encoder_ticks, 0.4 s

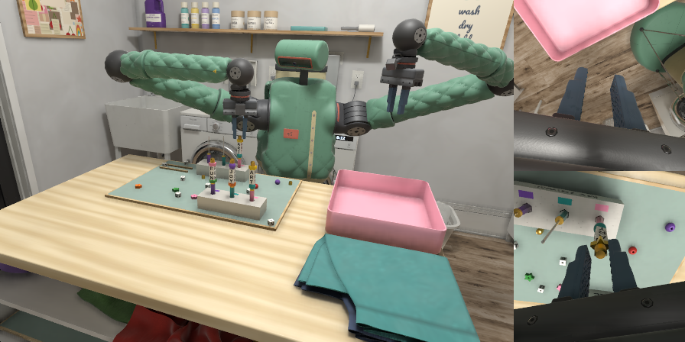R joints -41 117 68 140 121 -89 -114, 449 -240 1029, 0 0 -100, -12 99 0, 21. L joints 133 58 -97 124 -55 102 12, 519 244 1151, 0 0 -100, -83 -56 0, 27. Torso joints 478. Camera 1542 -135 1322, -93 -3 -36, -5 100 3
1585,3383,2825,3641,3424,1038,746,21,3559,2712,949,3462,1427,3205,2190,27,478

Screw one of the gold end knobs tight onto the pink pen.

1571,3380,2841,3640,3423,1030,637,9,3559,2712,949,3462,1427,3205,2190,27,478
